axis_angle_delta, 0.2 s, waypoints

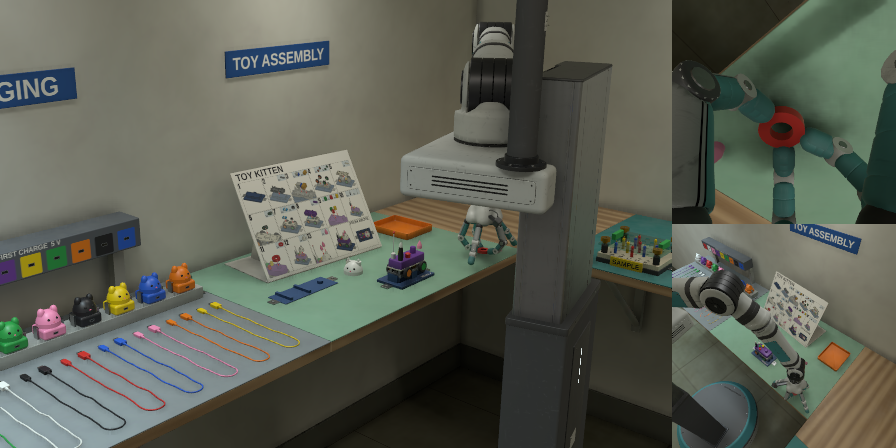R 236 -539 13, 0 0 -100, 97 -26 0, 28, tips 0 -25 132, 108 -35 134, 12 17 132, -12 17 133, -107 -35 134. Base. Camera -467 1634 811, 45 -84 -30, -88 -48 0

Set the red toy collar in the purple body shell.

position: 0.4 2.0 3.9; rotation: 0.02 0.00 -1.00 1.8; gripper: 2.5; thumb: 0.0 0.1 -0.1; index: -0.1 0.0 0.1; middle: -0.1 -0.1 -0.1; ring: 0.1 -0.1 -0.1; little: 0.1 0.0 0.1
base: 0.0 0.0 0.0
